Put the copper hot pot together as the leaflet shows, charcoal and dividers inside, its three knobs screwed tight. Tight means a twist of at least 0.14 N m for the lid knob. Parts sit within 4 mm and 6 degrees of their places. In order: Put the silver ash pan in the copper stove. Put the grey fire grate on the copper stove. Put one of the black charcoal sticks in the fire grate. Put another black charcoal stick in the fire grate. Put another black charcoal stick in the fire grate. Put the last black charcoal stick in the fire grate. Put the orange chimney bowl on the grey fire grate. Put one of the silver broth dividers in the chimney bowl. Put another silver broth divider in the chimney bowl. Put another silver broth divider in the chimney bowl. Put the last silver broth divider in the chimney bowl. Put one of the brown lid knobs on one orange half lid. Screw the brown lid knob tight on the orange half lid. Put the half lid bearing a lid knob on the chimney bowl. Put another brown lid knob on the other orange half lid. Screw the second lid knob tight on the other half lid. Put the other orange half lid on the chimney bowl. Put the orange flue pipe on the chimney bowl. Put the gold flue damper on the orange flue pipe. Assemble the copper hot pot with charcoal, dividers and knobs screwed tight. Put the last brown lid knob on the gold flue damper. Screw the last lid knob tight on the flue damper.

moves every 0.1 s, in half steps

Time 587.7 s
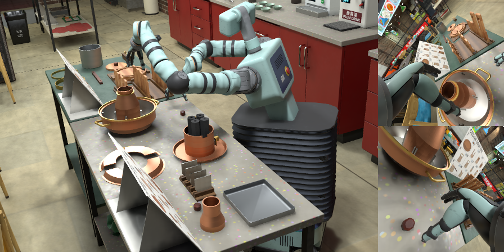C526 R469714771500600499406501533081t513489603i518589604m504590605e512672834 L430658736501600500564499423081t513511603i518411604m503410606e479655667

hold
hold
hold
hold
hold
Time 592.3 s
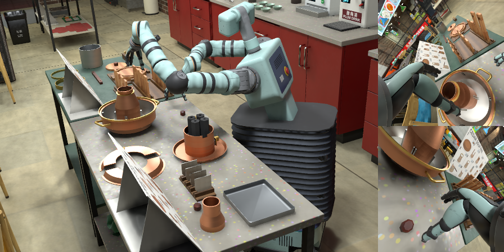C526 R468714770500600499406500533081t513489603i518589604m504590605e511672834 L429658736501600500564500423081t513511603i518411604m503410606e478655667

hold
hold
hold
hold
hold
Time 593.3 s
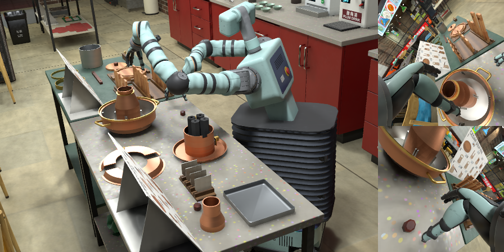C526 R468714770500600500405500533081t513489603i518589604m504590605e511672834 L430658735501600501564500423081t513511603i518411604m503410606e478655666

B515484501
B522476501
B523476501
B517483501
hold
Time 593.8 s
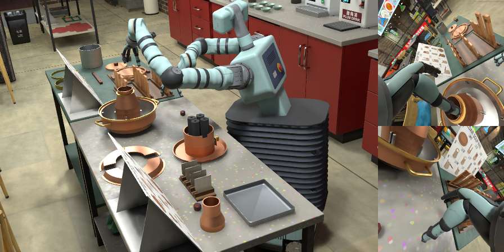C526 R462715785501600499405501532081t513489603i518589604m504590605e506672847 L424658750501600500564499423081t513511603i518411604m503410606e473655680

hold
hold
hold
hold
hold
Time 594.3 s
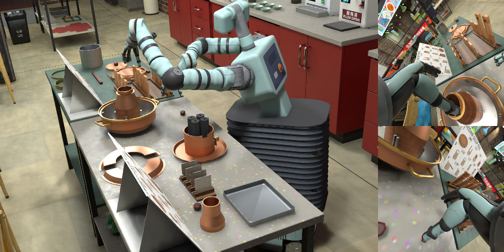C526 R463714783500600500405500532081t513489603i518589604m504590605e506672847 L425658747501600500564500424081t513511603i518411604m503410606e473655680

hold
hold
hold
hold
hold
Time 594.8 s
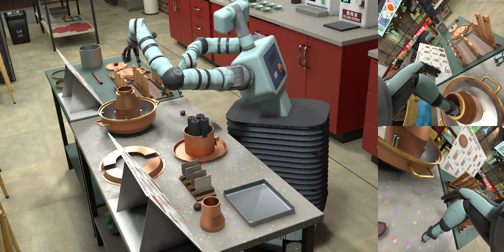C526 R463714783500600500405500532081t513489603i518589604m504590605e506672847 L425658747501600501564500424081t513511603i518411604m503410606e473655679

hold
hold
hold
hold
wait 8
B499501500
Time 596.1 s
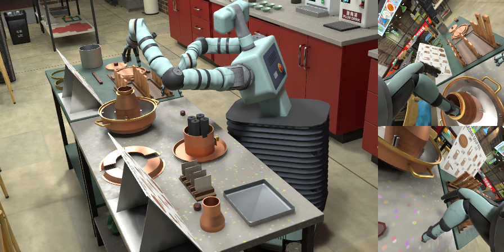C526 R463714783500600500405500532081t513489603i518589604m504590605e506672847 L425658747501600501564500424081t513511603i518411604m503410606e473655680

B491508500
B481518499
B475523499
B477521500
B486513500
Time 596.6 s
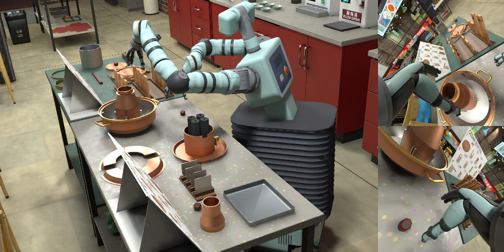C526 R469713770500600501405499532081t513489603i518589604m504590605e511672835 L431657734500600501564501423081t513511603i518411604m503410606e479655668

hold
hold
hold
hold
hold
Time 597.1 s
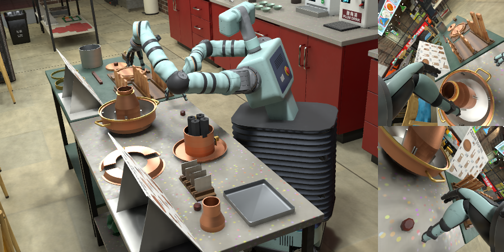C526 R469714770500600500405500533081t513489603i518589604m504590605e512672834 L430658735501600500564500423081t513511603i518411604m503410606e479655667

hold
hold
hold
hold
hold
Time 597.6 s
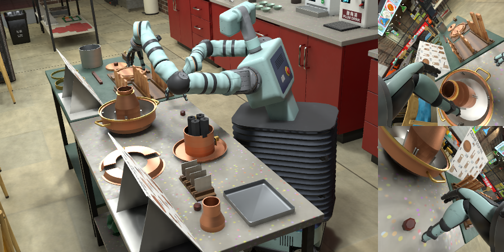C526 R469714770500600500405500533081t513489603i518589604m504590605e512672834 L430658735501600500564500423081t513511603i518411604m503410606e479655667

hold
hold
hold
B506494500
B516484500
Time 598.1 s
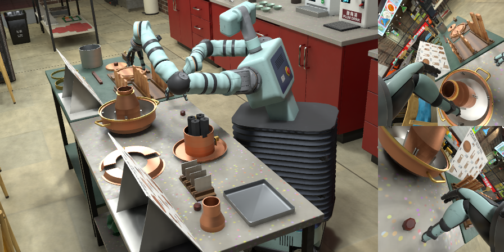C526 R469714770500600500405500533081t513489603i518589604m504590605e511672836 L431658735501600501564500423081t513511603i518411604m503410606e479655668

B523476501
B523476501
B517483500
hold
hold
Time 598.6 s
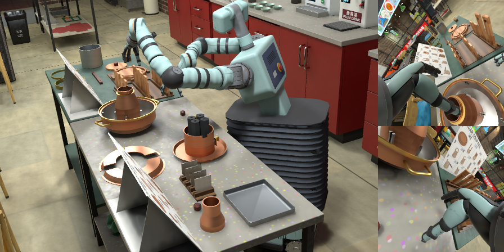C526 R463714785500600499405501532081t513489603i518589604m504590605e506672848 L424658750501600500564499423081t513511603i518411604m503410606e474655680

hold
hold
hold
hold
hold
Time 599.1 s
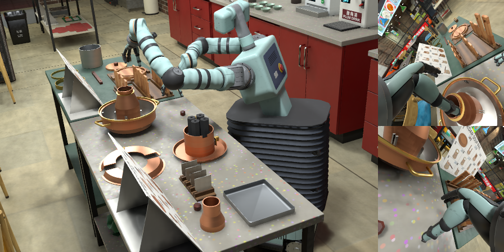C526 R464714784500600500405500532081t513489603i518589604m504590605e506672848 L425658749501600500564500423081t513511603i518411604m503410606e474655680

hold
hold
hold
hold
hold
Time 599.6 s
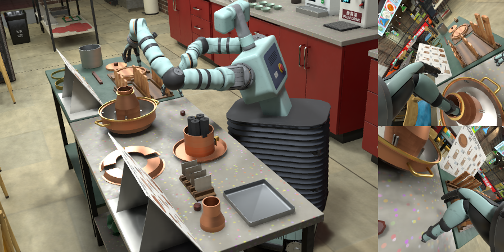C526 R464714783500600500405500532081t513489603i518589604m504590605e506672848 L425658748501600500564500424081t513511603i518411604m503410606e474655680

hold
hold
hold
hold
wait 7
B499501500
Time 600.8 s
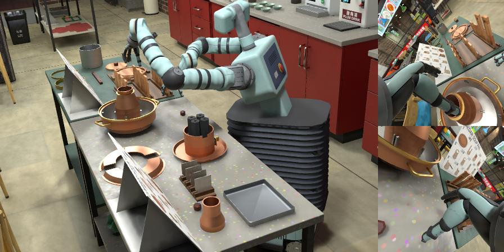C526 R464714783500600500405500532081t513489603i518589604m504590605e506672848 L425658748501600501564500424081t513511603i518411604m503410606e474655680

B493507500
B484517501
B477524501
B476524501
B483517500
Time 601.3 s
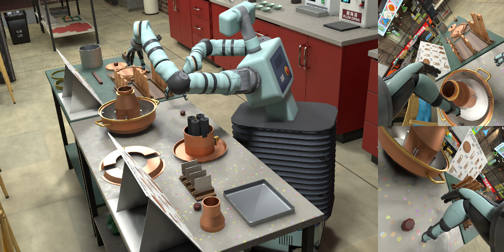C526 R470713768500600501405500532081t513489603i518589604m504590605e511672836 L431657733500600501565501424081t513511603i518411604m503410606e479655668

hold
hold
hold
hold
hold
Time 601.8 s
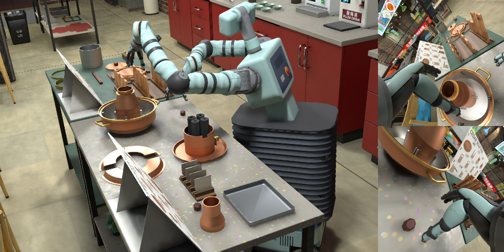C526 R469714769500600500405500532081t513489603i518589604m504590605e512672834 L430658734501600500564500424081t513511603i518411604m503410606e479655666

hold
hold
hold
hold
hold
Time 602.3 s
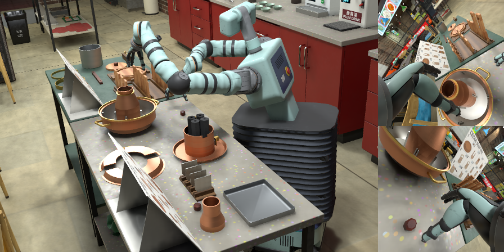C526 R469714769500600500405500532081t513489603i518589604m504590605e512672834 L431658734501600500565500424081t513511603i518411604m503410606e480655666

hold
hold
hold
B503497500
B511488500
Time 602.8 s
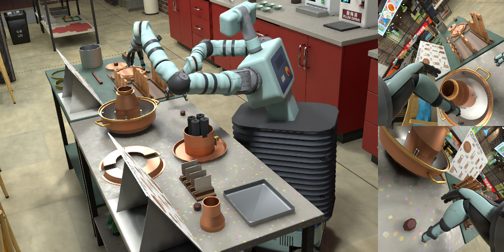C526 R469714769500600500405500532081t513489603i518589604m504590605e512672834 L431658734500600501565500424081t513511603i518411604m503410606e479655667

B520478500
B524474500
B521478500
B511488500
hold
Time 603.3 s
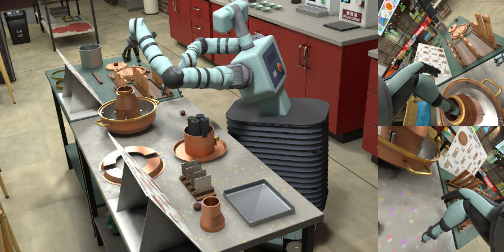C526 R463715785501600499405501532081t513489603i518589604m504590605e506672848 L424658751501600499564499424081t513511603i518411604m503410606e474655680

hold
R504496495
hold
hold
hold
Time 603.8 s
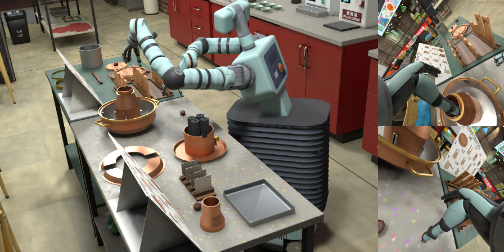C526 R464714784500600500405500532081t513489603i518589604m504590605e507672848 L425658749501600500565500424081t513511603i518411604m503410606e474655680

hold
hold
hold
hold
hold
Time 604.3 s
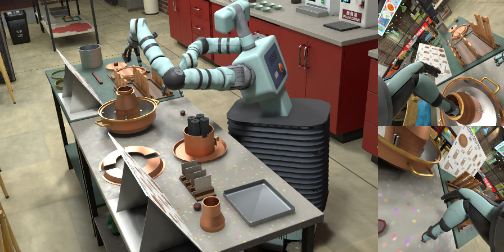C526 R464714783500600500405500532081t513489603i518589604m504590605e507672848 L426658748501600500565500424081t513511603i518411604m503410606e474655680

hold
hold
hold
hold
hold
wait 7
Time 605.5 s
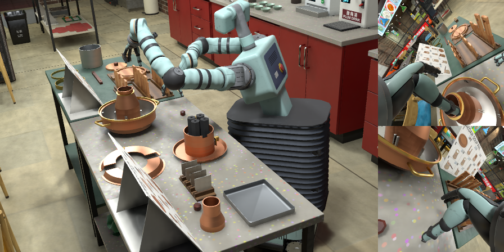C526 R464714783500600500405500532081t513489603i518589604m504590605e507672848 L426658748501600501565500424081t513511603i518411604m503410606e474655680

B495505500
B486515499
B478524498
B476526499
B481520499
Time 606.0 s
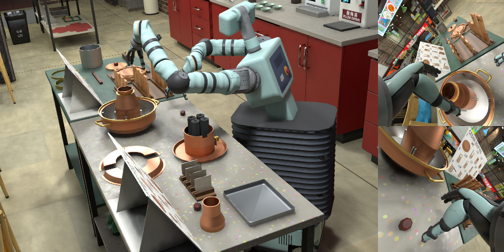C526 R470713770500600501405500532081t513489603i518589604m504590605e511672837 L431657734500600501564501423081t513511603i518411604m503410606e479655669

B491509500
hold
hold
hold
hold
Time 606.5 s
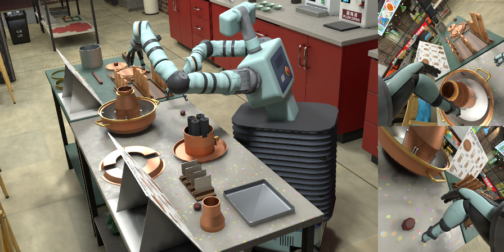C526 R469714770500600500405500533081t513489603i518589604m504590605e512672834 L431658735501600500564500423081t513511603i518411604m503410606e479655667

hold
hold
hold
hold
hold
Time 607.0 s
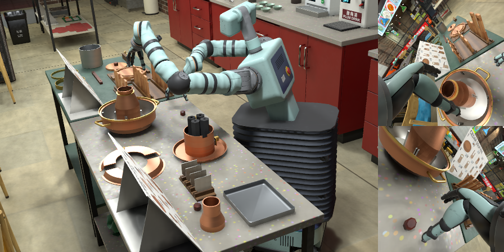C526 R469714770500600500405500533081t513489603i518589604m504590605e512672834 L431658734501600500564500423081t513511603i518411604m503410606e479655666

hold
hold
hold
B503497500
B512489500
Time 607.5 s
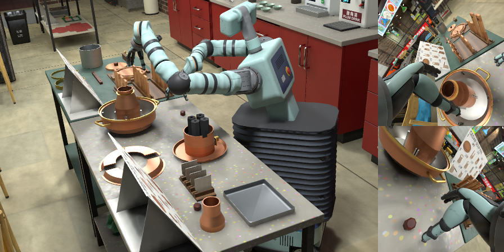C526 R469714770500600500405500532081t513489603i518589604m504590605e512672835 L431658735500600501564501423081t513511603i518411604m503410606e479655667

B522480500
L497500514 B526475499
B523478499
B513488500
hold
